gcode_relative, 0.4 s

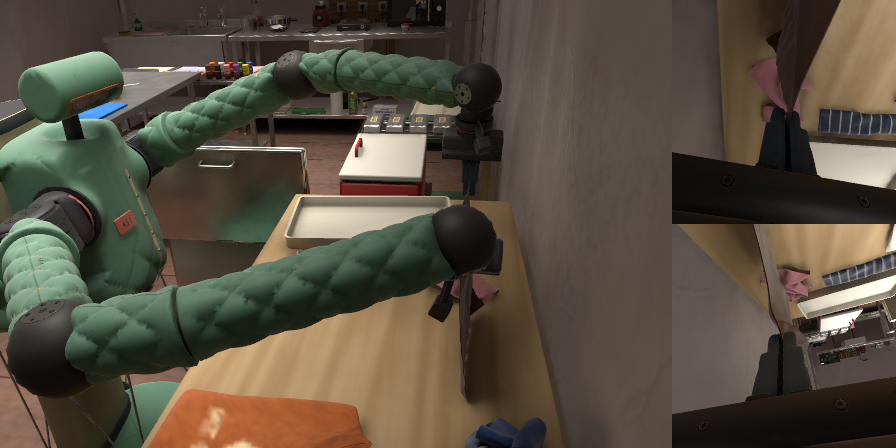R 908 -413 290, 13 78 -62, -99 16 0, 2. L 954 -132 295, 1 9 -100, -99 16 0, 2. Base. Camera 799 -1165 746, -10 88 -46, 99 9 -4

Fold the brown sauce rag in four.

T1 G91 G1 X-41.2 Y7.4 Z-23.0 A-1.5 B0.1 C0.1 S0.0
T2 G91 G1 X-42.1 Y7.3 Z-23.1 A-0.5 B-0.1 C0.0 S4.3
